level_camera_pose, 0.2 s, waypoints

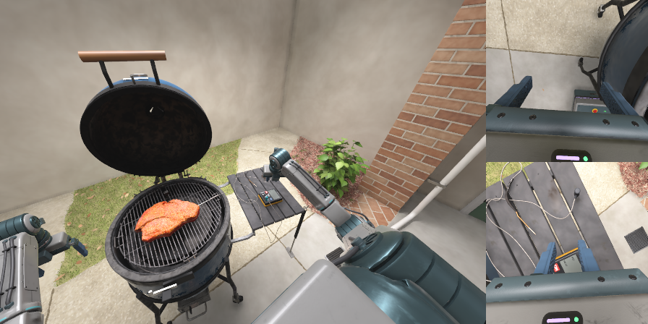R 152 570 642, 0 91 41, 100 0 0, 34. L -650 637 266, 0 100 0, 83 0 56, 110. Camera 656, 0 58 81, 100 0 0
R538643411500591541600500500034 L338659316500600500583500556110

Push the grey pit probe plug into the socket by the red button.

R544644426502590544600500495034
